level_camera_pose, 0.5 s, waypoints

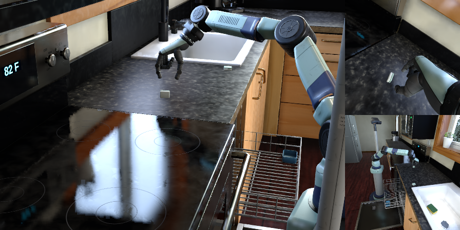R -11 479 1634, -5 97 -23, -99 -3 10, 29, tips 15 16 124, 15 77 125, 6 44 74, -10 41 66, -22 39 60. Camera 1469, 0 36 93, 100 -1 0
R497620659495597477401497510029t500500500i500500500m500500500r500500500l500500500

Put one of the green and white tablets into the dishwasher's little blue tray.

R496622658496597476400497506029t500501500
